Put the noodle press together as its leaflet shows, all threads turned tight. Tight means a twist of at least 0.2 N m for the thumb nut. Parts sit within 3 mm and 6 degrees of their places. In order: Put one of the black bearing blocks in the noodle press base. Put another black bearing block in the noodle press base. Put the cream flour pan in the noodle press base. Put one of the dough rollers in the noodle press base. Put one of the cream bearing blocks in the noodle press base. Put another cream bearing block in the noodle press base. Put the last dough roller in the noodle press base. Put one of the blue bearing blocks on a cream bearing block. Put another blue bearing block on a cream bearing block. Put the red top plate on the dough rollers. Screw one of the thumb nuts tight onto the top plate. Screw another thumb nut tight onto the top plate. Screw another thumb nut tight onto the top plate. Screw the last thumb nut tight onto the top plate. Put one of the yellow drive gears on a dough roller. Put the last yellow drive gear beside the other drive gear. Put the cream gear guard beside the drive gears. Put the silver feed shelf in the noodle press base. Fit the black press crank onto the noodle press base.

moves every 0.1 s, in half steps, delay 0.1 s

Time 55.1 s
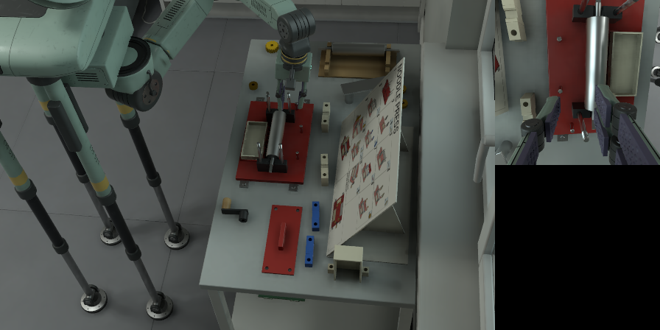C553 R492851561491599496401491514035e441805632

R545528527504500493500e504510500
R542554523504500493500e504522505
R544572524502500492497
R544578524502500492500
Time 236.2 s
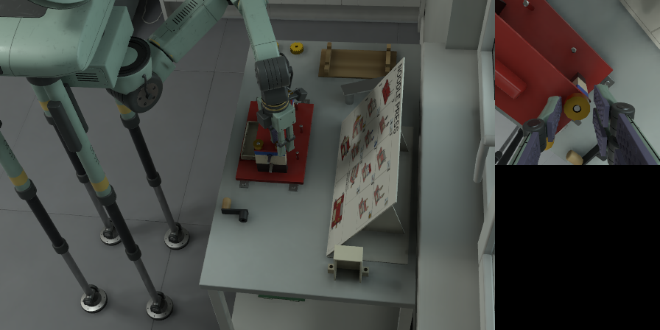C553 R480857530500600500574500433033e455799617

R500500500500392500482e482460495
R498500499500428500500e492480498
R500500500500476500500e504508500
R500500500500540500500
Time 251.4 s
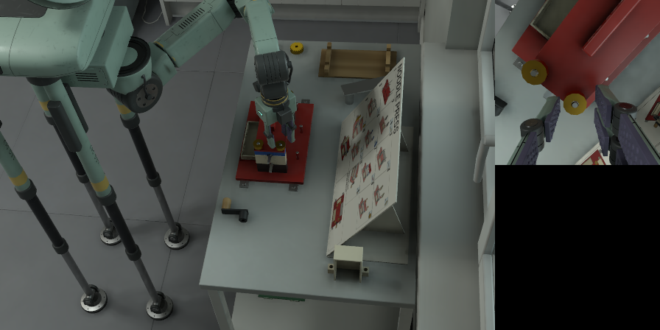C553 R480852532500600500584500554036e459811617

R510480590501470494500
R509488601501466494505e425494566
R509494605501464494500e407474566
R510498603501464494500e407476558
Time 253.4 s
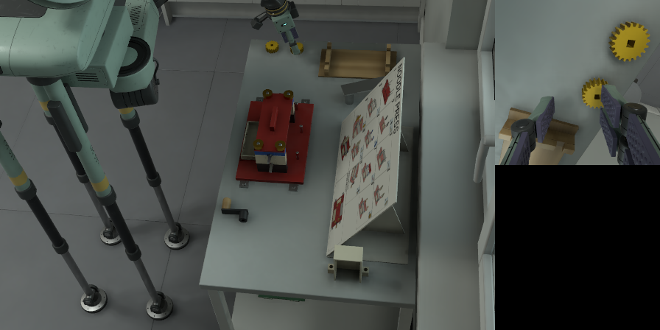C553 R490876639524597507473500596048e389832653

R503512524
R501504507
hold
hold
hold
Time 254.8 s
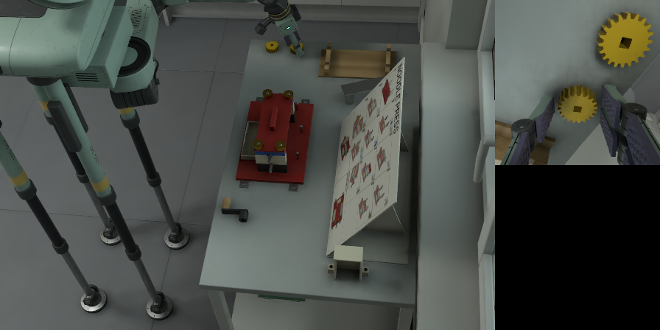C553 R492884642524597508469500595048e388836653

hold
hold
hold
hold
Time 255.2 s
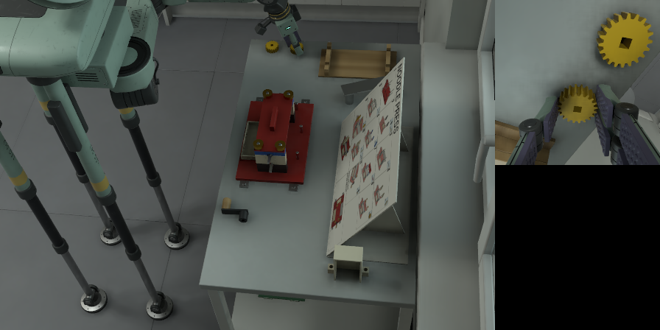C553 R492884642524597508469500595034e388836653

hold
hold
hold
R500496500
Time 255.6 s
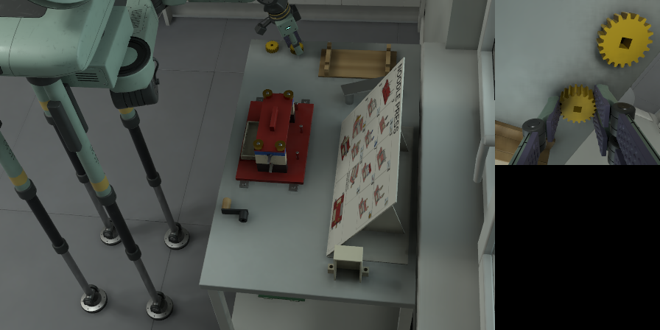C553 R492884642524597508469500595034e388836653

R500484500
R500470500
R500466500
R500468500
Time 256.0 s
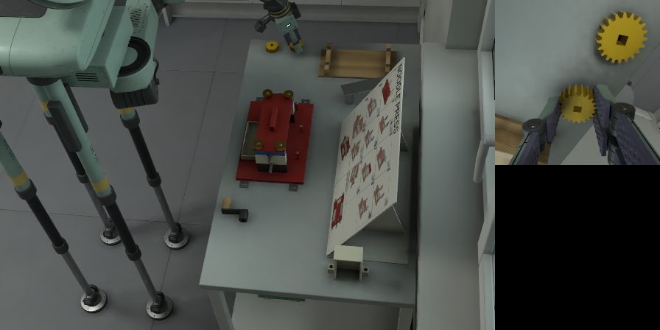C553 R492881642524597508469500595034e389834653

R500482500
hold
hold
R498500487486490504500
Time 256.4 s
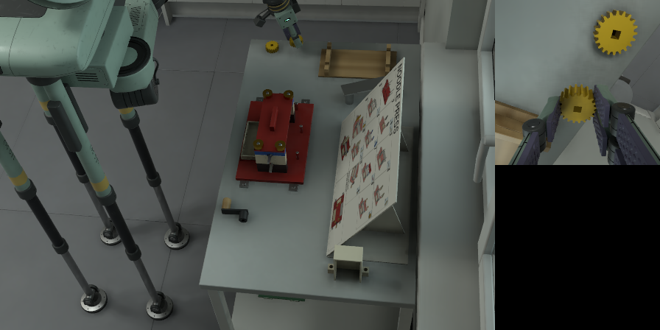C553 R492877642524597508469500595034e389832653

R494500469470480509500
R491500454455468516500
R490500440443458526500
R489498432438454535500
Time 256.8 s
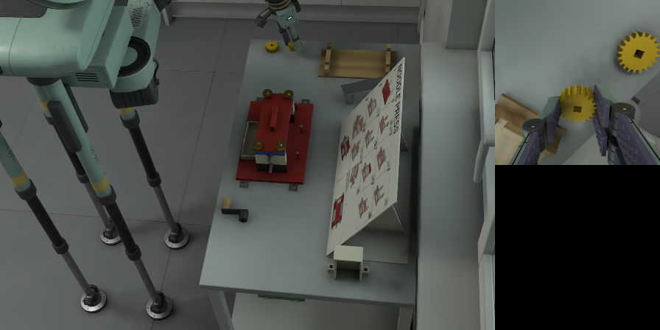C553 R491877637518598492455516588034e391834653

R487498432438454539500
R486498433441456545500
R488498434444460549500
R488496434445462554500
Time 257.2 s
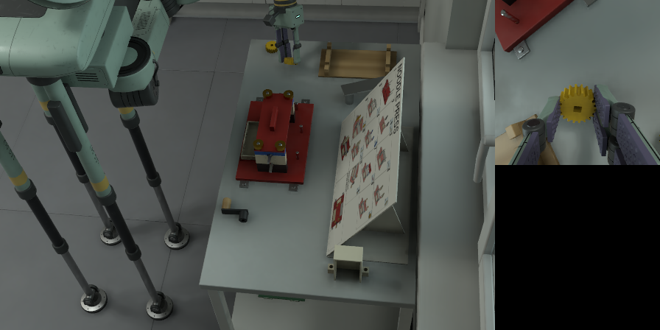C553 R487876620498585447419530550034e400842652

R488498434448466558500
R488496434449470561500
R488496434451474565500
R490496442458480561500
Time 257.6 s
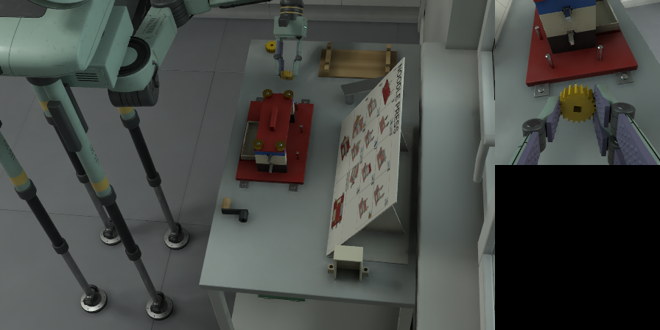C553 R485875606484554417402502520034e405851650

R492500448463486555500
R493510462475492537500
R494518474487496520500
R496514486
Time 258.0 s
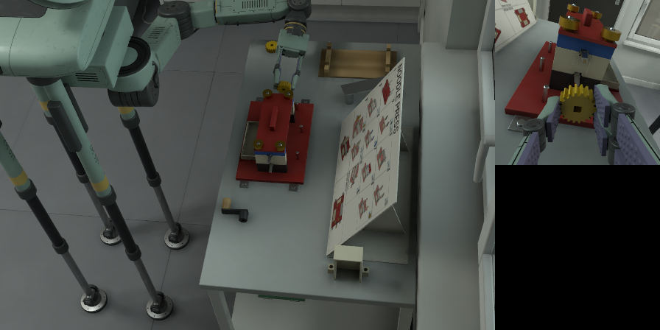C553 R483876596478528407405474514034e406857648

R500506496499500502500
R500500500
hold
hold
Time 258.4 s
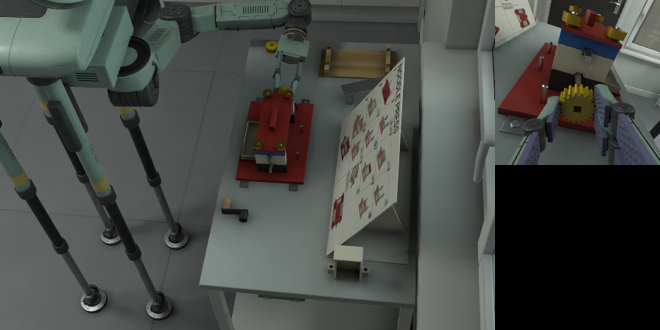C553 R483877595478525406406471514034e406859647

hold
R499500486499500502500
R496500470
R495502468
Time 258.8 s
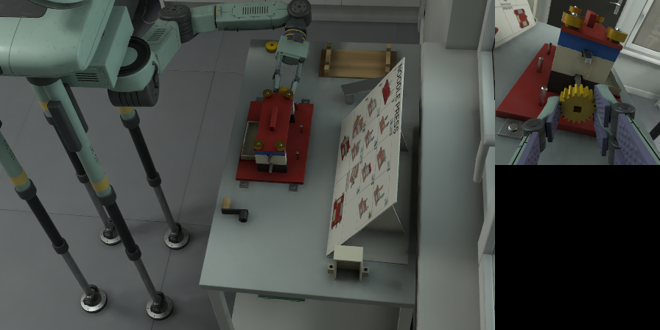C553 R482877591477525406406470515034e406860647

R496500475499500502500e497500501
R497500480
R499500486
R498500483
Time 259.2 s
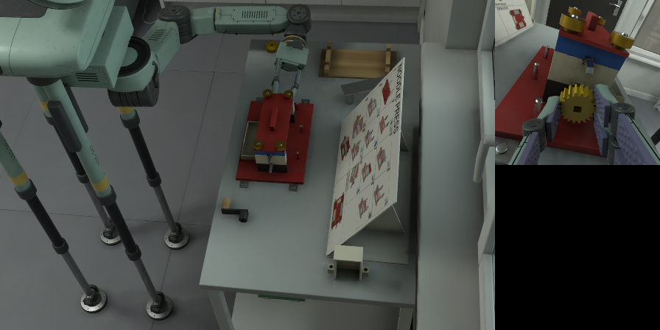C553 R482878587477524406406469515034e405860647

R497500480
R497500480
R498500483
R498500487
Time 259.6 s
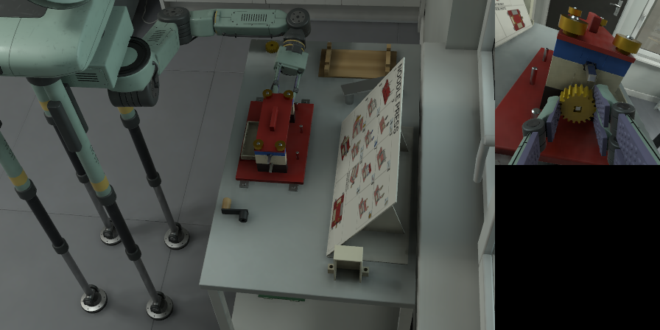C553 R481878583477524406406469515034e405861647

hold
hold
hold
R500500500500500500510
R500500500500500500507
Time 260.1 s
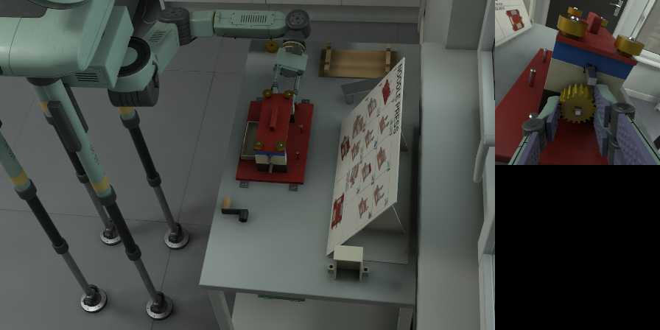C553 R481878582477524406406469515034e405861647

hold
hold
R502498513
R508496532
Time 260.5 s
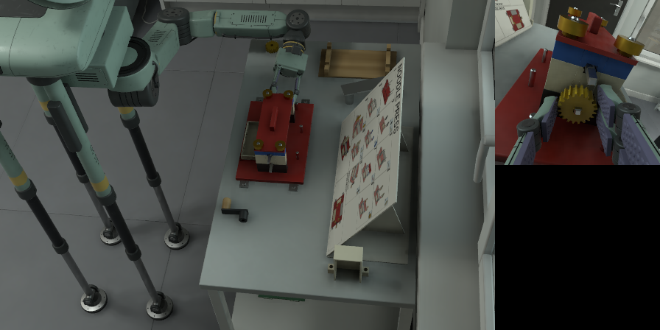C553 R481878582477524406406469515041e405861647

R508494552505500498500
R506494565515500494500
R501496578535502490503e497434519
R493502585560504485500e487404525
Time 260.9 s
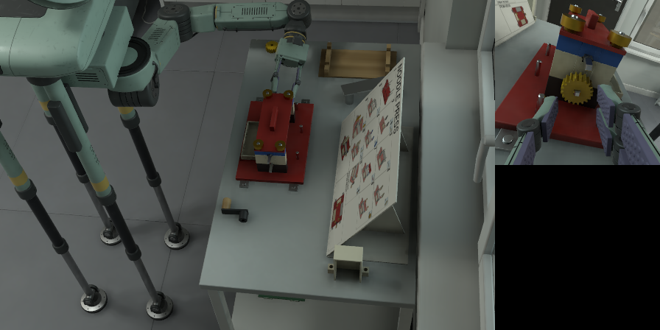C553 R483876592478529407405470513041e406857648

R484506592577504480503e473388524
R482506595585506478500
R484504601589506478500
R484502601588508480500
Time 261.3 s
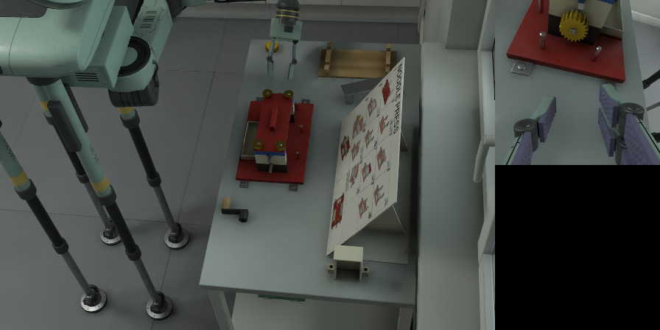C553 R479878615484580442402481502045e398830653

R483502602588508480504
R484500601587508482500
R487498586577506485500
R490498565559504489500
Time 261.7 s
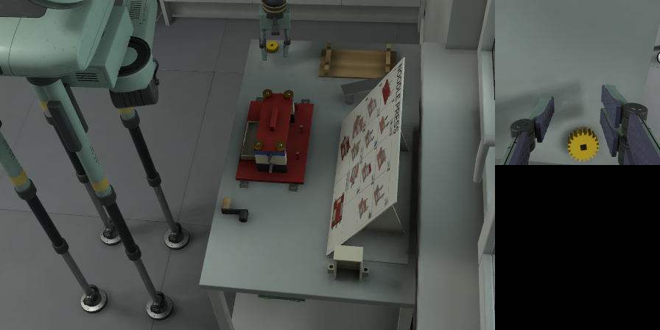C553 R476878634494600496400494500049e391815652

R493500542538504493500
R498500517515502497500
hold
hold
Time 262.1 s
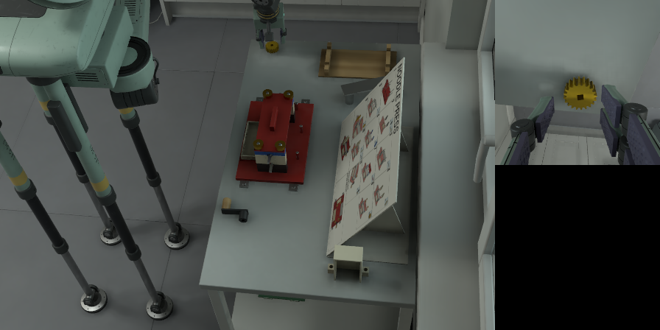C553 R475877644500597526400500502049e388808650

R496516503
R494530506500498500500
R496532507
R499526506
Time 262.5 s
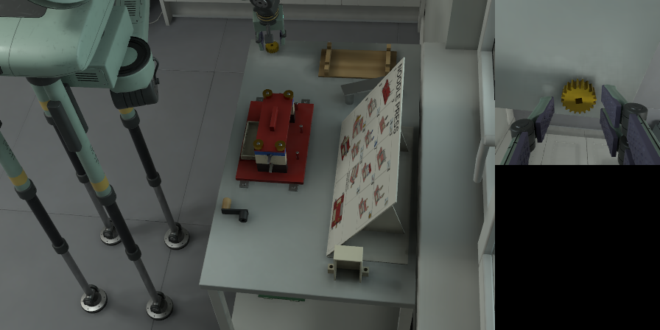C553 R474881645500597526400500501049e387809650

R500514504
hold
hold
R500500500500500500477
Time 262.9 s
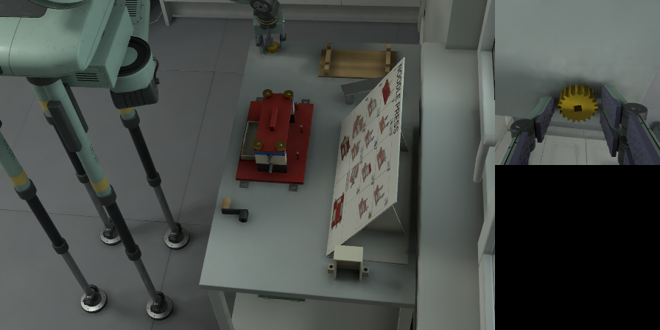C553 R474884645500597526400500501049e387811651

hold
hold
hold
hold
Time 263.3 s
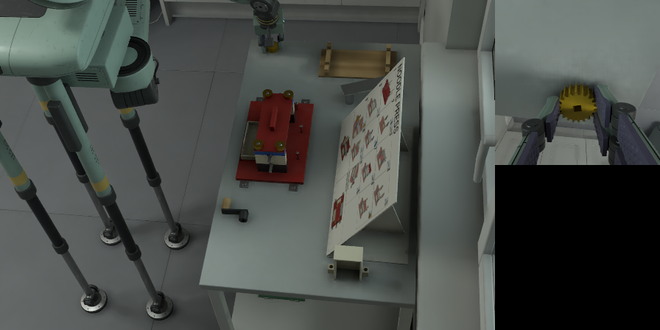C553 R474884645500597526400500501035e387811651

hold
hold
hold
R500498500
R500484500
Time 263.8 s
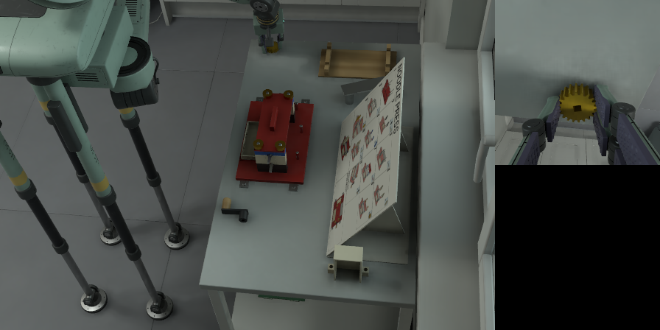C553 R474884645500597526400500501034e387811651

R500470500
R500466500
R500470500
R500482500
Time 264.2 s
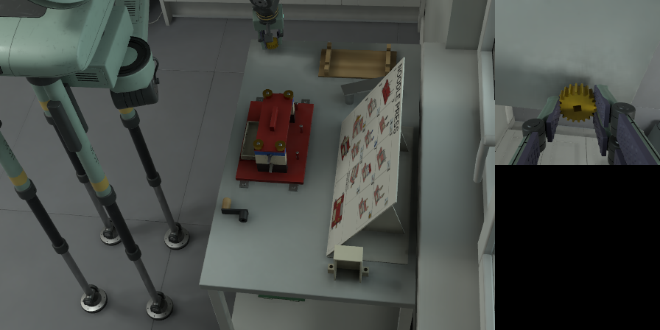C553 R474879645500597526400500501034e387808650

hold
hold
hold
R504496477480502503500
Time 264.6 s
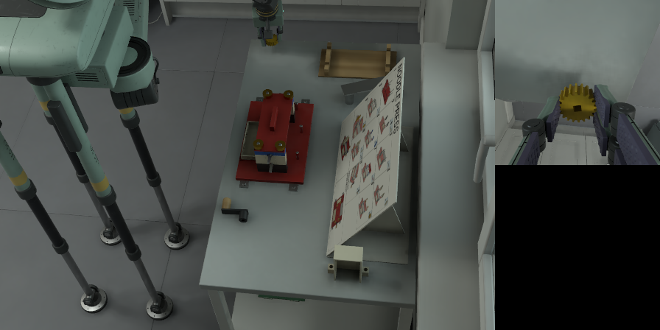C553 R474877645500597526400500501034e387807650

R508490452458504507500
R512486427436506508500
R515484410419506511500
R518480400408506509500
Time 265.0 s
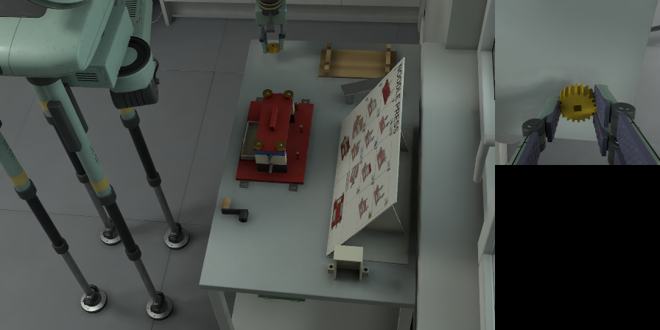C553 R476874631495598483400495505034e390816652

R519478399407506508500
R517476398407506508500
R518476400408506507500
R517476407411504504500
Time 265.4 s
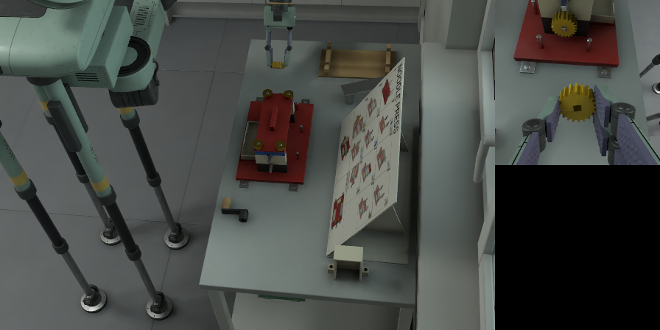C553 R480869612488571430401495512034e396832653

R514480419423504504500
R509496437443502503500
R504512459467500502500
R502512480486500501500
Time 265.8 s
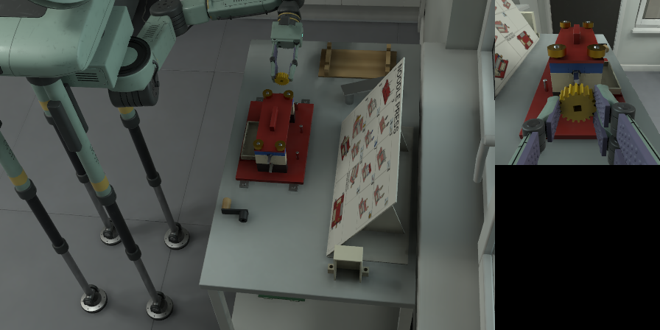C553 R483868596485528405401500515034e401857648

hold
hold
hold
R498500492499500493500e493500501
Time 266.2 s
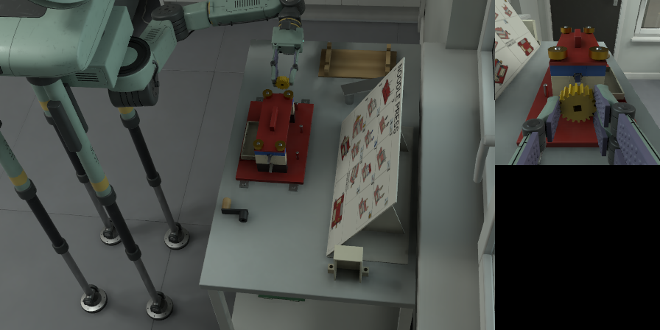C553 R483868595485526405401500515034e402859648

R496502482498500487500
R496502477496500486500
R496502477494500485500
R497500480497500489500
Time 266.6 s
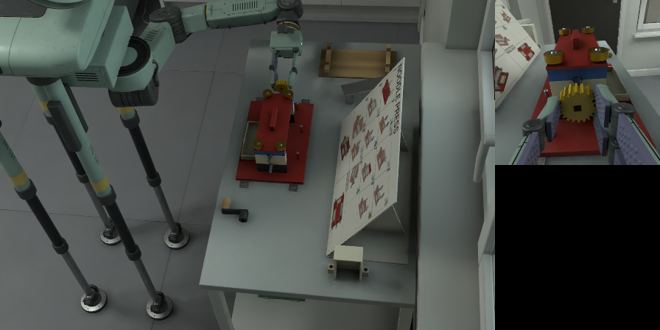C553 R482868591487525404402509515034e400860647

R497500485498500495500
R498500487
R498500487
R498500483
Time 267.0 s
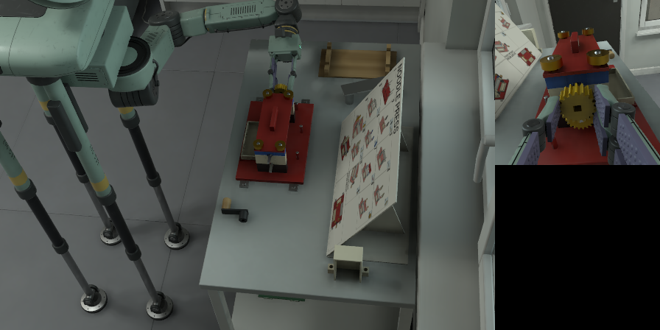C553 R481869588488524404402513515034e399863647

R497500480
R496500477
R496500482
R499500490
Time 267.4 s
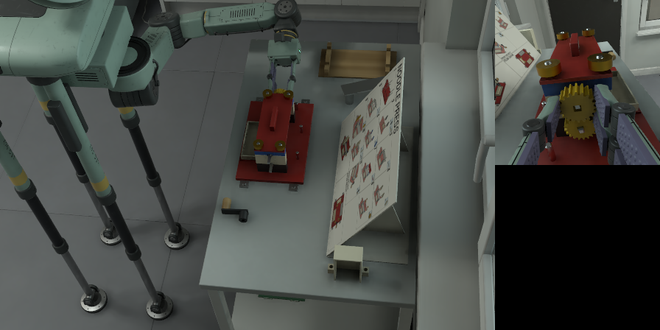C553 R481869583488524404402513515034e398864646

hold
hold
hold
R500500500500500500510
R500500500500500500507
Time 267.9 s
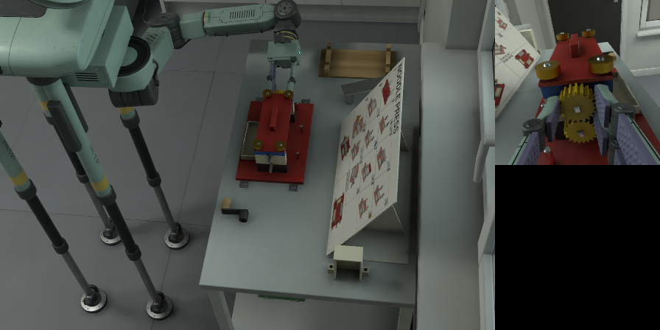C553 R481869583488524404402513515034e398865646

hold
hold
R502498513
R505494532
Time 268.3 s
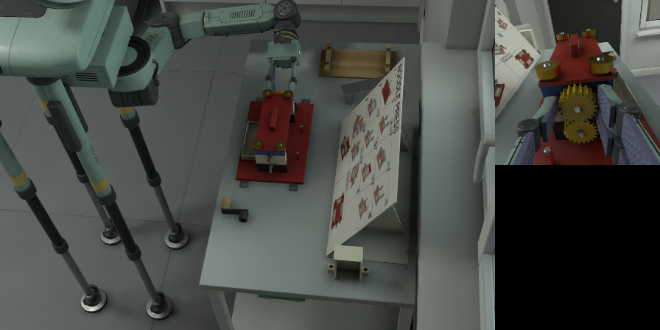C553 R481869584488524404402513515041e398864646

R507488542e505480507
R508482541503500499500
R506468519505500498503
R502446483509500500500
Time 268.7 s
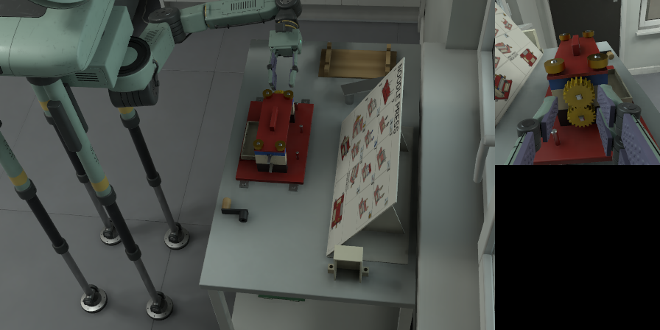C553 R482864591489526404402513515042e400860648

R502428455512500500504
R502424442514500499500e513442514
R501436439516500500500e517442511
R501456432516500500500e519448508
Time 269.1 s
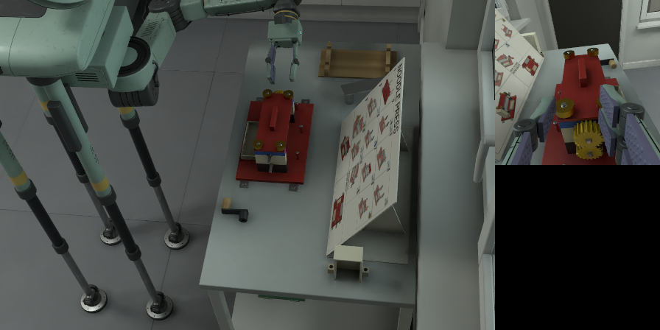C553 R483849579488537408402511517046e403848650

R501478423519498499505
R501488407523498499500
R502492396526498498506
R501498394526498498500e553426490
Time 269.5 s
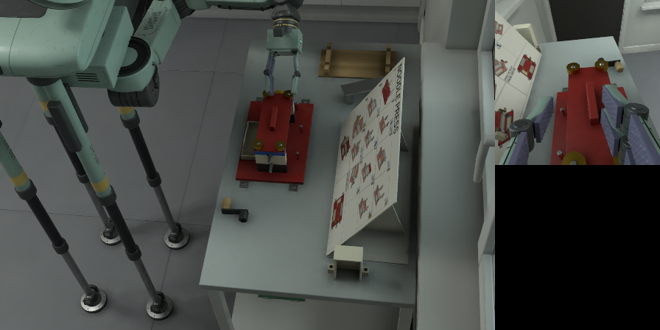C553 R483845560489552415402509518054e411836650

R500500391527498496505e560414482
R499502393527498496500
R499504393526498498504
R501502389529498497500
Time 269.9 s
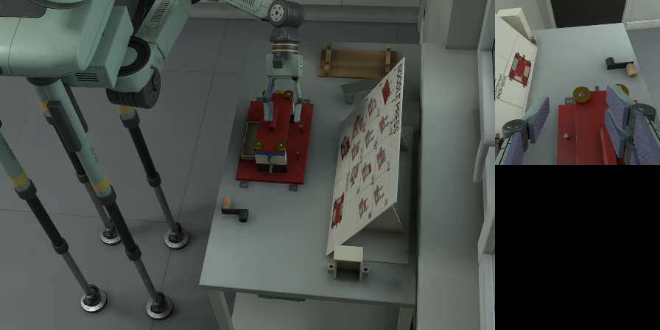C553 R483846539491567426402507519060e421822647

R501502394529496497504
R503502394527496496500e583416418
R506504394527498496504e595452408
R511504392527498496500e605480395
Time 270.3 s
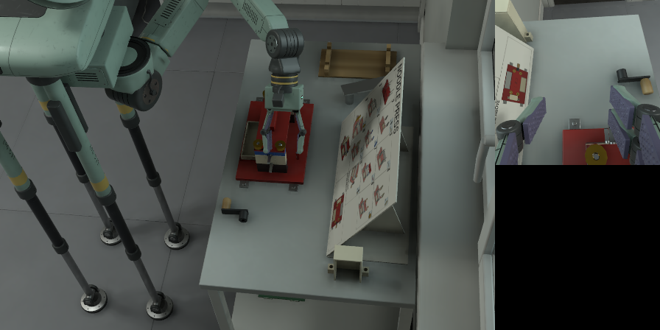C553 R483846516493581442402504519067e440802632

R515502392527496496504e604496384
R519500394527496496500e597506373
R526500394529498497503e587506356
R535504398529498497500e570506351
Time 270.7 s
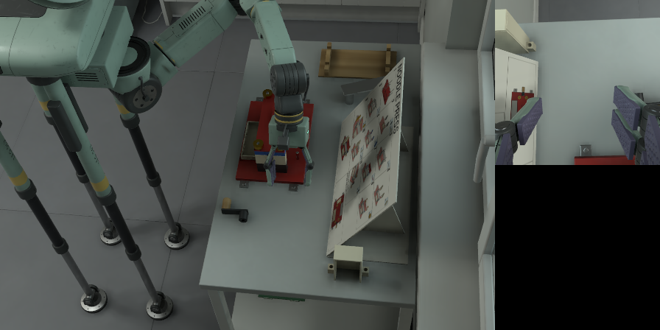C553 R487847489495593463402502518075e467800599

R545504401528496495500e550498350
R554502404528496495500
R564502412527498496500
R574504419525498496500
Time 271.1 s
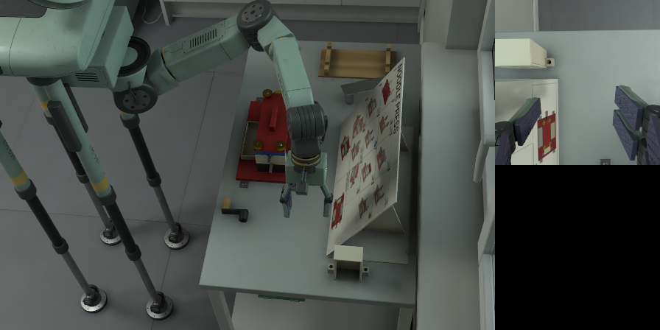C553 R498847469497599483401499517075e474799565

R576516432522498494500
R569534444519498494500
R557548458514498496500
R542550473509498496500
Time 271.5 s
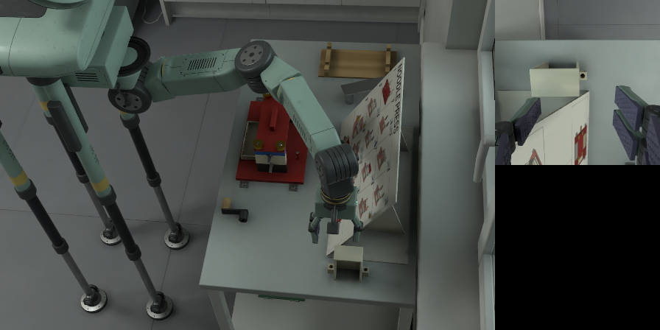C553 R511852457498600497401499516075e473802542

R527538488
R513518498502500496500
R506506501501500498500
R502502501
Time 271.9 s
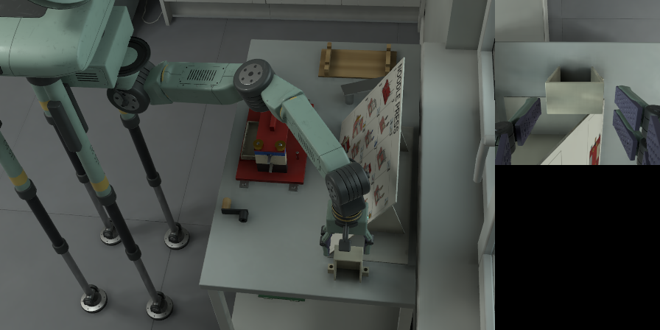C553 R516858454500600500401500515075e471806532

hold
hold
R504516502
R505534503
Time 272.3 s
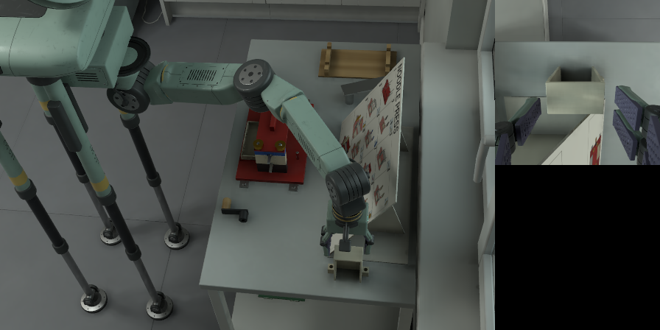C553 R516859454500600500401500515075e471807532

R504538502
R502532501
R500518500
hold
